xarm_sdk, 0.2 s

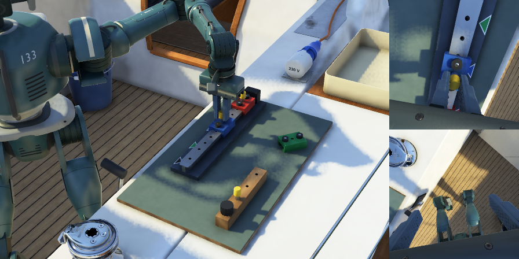R 449 -72 344, 0 0 -100, 0 -100 0, 110. L 240 525 84, 0 0 -100, -75 -66 0, 15. Base. Camera 1438 111 956, -78 22 -59, 29 96 -3
right.set_servo_cartesian([448.8, -72.2, 343.8, -180.0, 0.0, 0.0])
right.set_gripper_position(850)
left.set_servo_cartesian([239.9, 524.6, 83.5, -179.8, 0.0, -48.5])
left.set_gripper_position(117)
base.move(0.0, 0.0, 0.0)

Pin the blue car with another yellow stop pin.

right.set_servo_cartesian([448.8, -72.3, 343.8, -180.0, 0.0, 0.0])
left.set_servo_cartesian([239.9, 524.6, 80.4, -179.8, 0.1, -48.4])
left.set_gripper_position(59)
